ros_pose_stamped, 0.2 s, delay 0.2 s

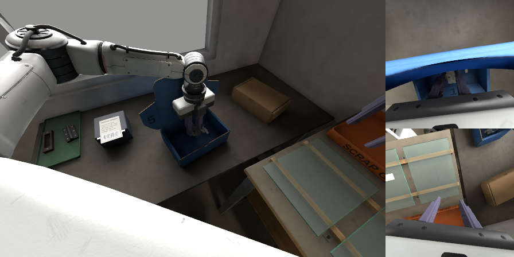R 475 -331 975, 4 9 -99, 93 35 7, 59. L 467 118 814, -1 0 -100, 76 -65 0, 30. Base. Head 17 53. Camera 141 22 1271, 58 18 -80, 30 -96 0
right_pose: {position: {x: 0.4752, y: -0.3307, z: 0.9747}, orientation: {x: -0.568, y: -0.821, z: -0.050, w: 0.010}}
right_gripper: {position: 0.0592}
left_pose: {position: {x: 0.4667, y: 0.1183, z: 0.8143}, orientation: {x: -0.908, y: -0.419, z: 0.002, w: 0.001}}
left_gripper: {position: 0.0297}
base: {forward: 0.0000, left: 0.0000, turn_left: 0.000}
head: {pan: 0.300, tilt: 0.921}

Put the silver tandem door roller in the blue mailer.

right_pose: {position: {x: 0.4751, y: -0.3306, z: 0.9749}, orientation: {x: -0.568, y: -0.821, z: -0.050, w: 0.010}}
left_pose: {position: {x: 0.4681, y: 0.1207, z: 0.7693}, orientation: {x: -0.907, y: -0.420, z: 0.001, w: 0.000}}
left_gripper: {position: 0.0000}
